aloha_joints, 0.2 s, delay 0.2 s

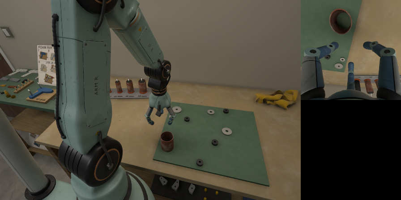R joints 16 8 135 4 31 -92, 313 -89 125, 1 0 -100, 30 95 1, 71, tips 0 -43 146, 38 22 146, -38 22 146. Torso joints 300. Base. Camera -204 -253 664, 73 29 -62, 30 -95 -9
[0.276, 0.144, 2.350, 0.070, 0.538, -1.600, 0.50, 0.000, -0.043, 0.146, 0.038, 0.022, 0.146, -0.038, 0.022, 0.146, 0.300, 0.000, 0.000, 0.000]

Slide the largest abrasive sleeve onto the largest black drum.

[0.440, 0.091, 2.473, 0.097, 0.480, -1.788, 0.50, 0.000, -0.043, 0.146, 0.038, 0.022, 0.146, -0.038, 0.022, 0.146, 0.300, 0.000, 0.000, 0.000]
